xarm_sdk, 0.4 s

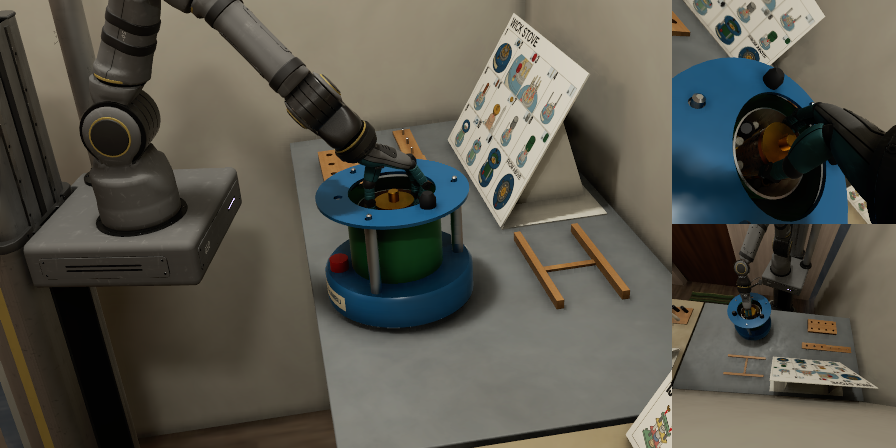R 483 -38 153, 0 0 -100, 94 35 0, 52, tips 13 5 105, 20 70 105, 5 69 105. Base. Camera 616 -1187 734, -17 87 -46, 98 14 -10
arm.set_servo_cartesian([482.5, -38.5, 153.5, 179.9, 0.1, 110.5])
arm.set_gripper_position(545)
arm.move_thumb(12.7, 5.1, 104.7)
arm.move_index(20.1, 69.6, 105.2)
arm.move_middle(5.3, 69.1, 104.8)
base.move(0.0, 0.0, 0.0)

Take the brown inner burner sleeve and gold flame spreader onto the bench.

arm.set_servo_cartesian([482.5, -39.0, 180.4, 180.1, -0.5, 110.5])
arm.set_gripper_position(389)
arm.move_thumb(13.1, 22.1, 103.7)
arm.move_index(19.1, 61.0, 104.6)
arm.move_middle(5.3, 60.4, 103.1)
base.move(-0.2, 0.1, 0.0)
